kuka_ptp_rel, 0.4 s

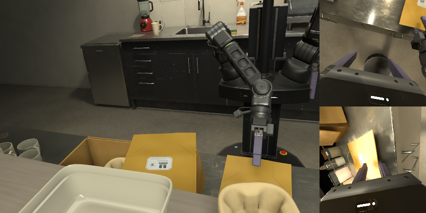R joints -11 57 15 80 85 -37 -4, 743 12 857, 71 0 -71, -71 0 -71, 40. L joints -26 25 -28 78 -9 80 2, 548 231 1030, 0 0 -100, 0 -100 0, 110. Torso joints 502. Camera 1474 30 1433, -81 -38 -43, -37 92 -11

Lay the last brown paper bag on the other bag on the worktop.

R: PTP_REL {A1 -0.57, A2 -3.34, A3 -0.80, A4 6.41, A5 -3.84, A6 -0.10, A7 6.15}
L: PTP_REL {A1 -0.03, A2 -0.05, A3 0.00, A4 0.07, A5 -0.03, A6 -0.02, A7 0.03}
